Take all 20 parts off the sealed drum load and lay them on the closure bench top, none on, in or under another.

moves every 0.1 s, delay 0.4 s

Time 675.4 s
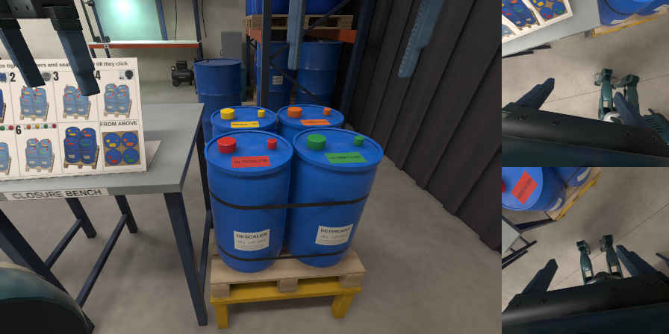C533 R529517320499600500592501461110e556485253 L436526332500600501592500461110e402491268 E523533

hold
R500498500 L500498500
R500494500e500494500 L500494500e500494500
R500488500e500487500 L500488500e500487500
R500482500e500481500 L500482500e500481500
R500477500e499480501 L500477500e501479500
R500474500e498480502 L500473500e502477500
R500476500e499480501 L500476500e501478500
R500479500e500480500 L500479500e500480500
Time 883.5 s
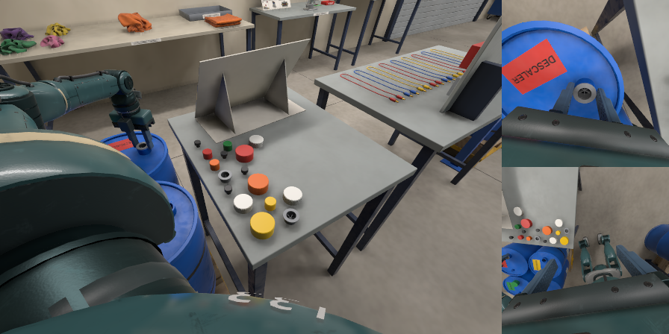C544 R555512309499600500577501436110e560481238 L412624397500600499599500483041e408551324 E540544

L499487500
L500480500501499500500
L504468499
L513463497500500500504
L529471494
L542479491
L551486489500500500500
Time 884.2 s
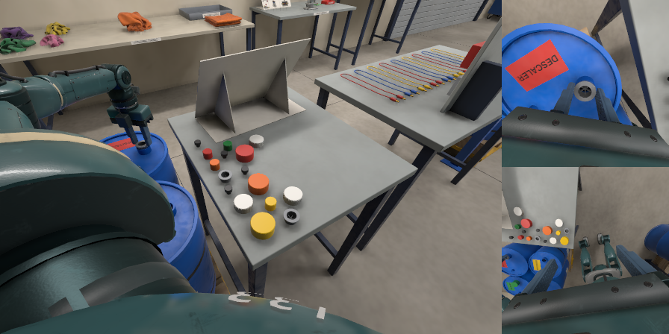C544 R555512309500600500577501436110e560481238 L412619397500600500599500484039e407549323 E540544

L553492488
L554498488
L554500489
L554500489
L554500489e518518514
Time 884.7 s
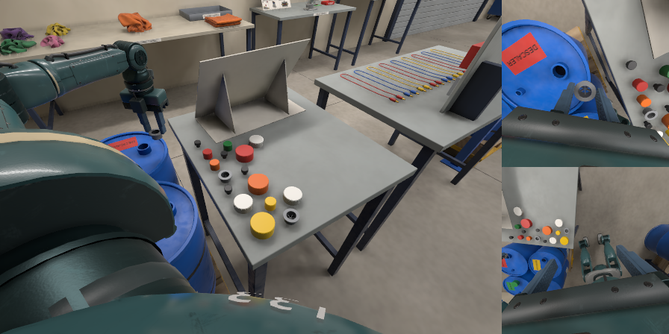C544 R555512309500600500577501436110e560481238 L431606393500600500599500483039e405545322 E540544

L554500488
L554500488
L554500488
L554500489
L554501489
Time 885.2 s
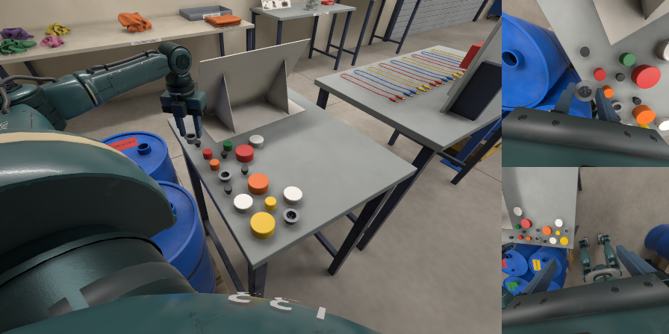C544 R555512309500600500577501436110e560481238 L457606387500600500599500483039e412554328 E540544

L553503489
L553508489
L550513489
L542523491
L530530494
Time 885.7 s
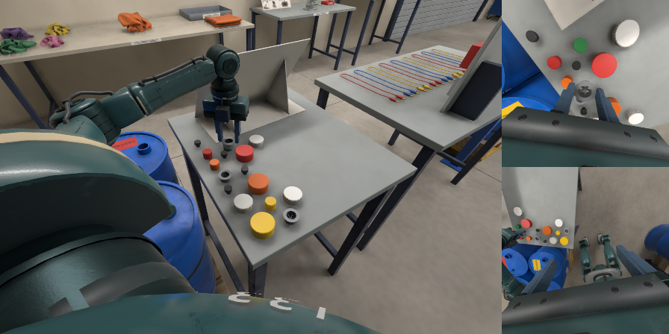C544 R555512309500600500577501436110e560481238 L486606381500600500599500483039e428564336 E540544

L515531496
L505526499
L500519500
L500512500
L500505500
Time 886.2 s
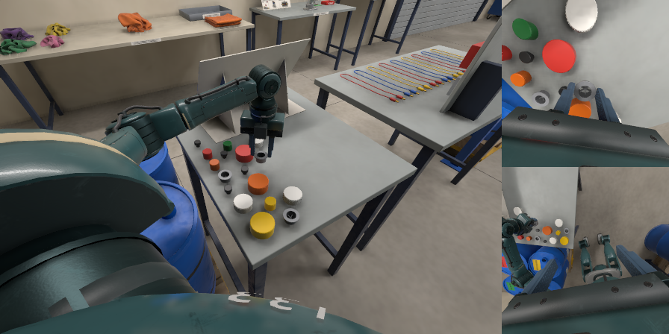C544 R555512309500600500577501436110e560481238 L510617376500600499599500483039e445573339 E540544

hold
hold
L500502500500500500513
hold
hold
